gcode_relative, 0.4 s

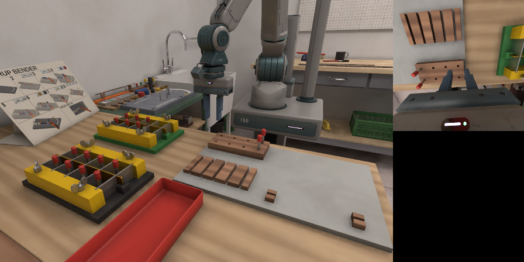R 431 -98 133, 0 0 -100, -1 -100 0, 28. Base. Camera 1043 167 371, -81 -43 -40, -46 89 -3

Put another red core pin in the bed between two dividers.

G91 G1 X-10.1 Y94.2 Z2.6
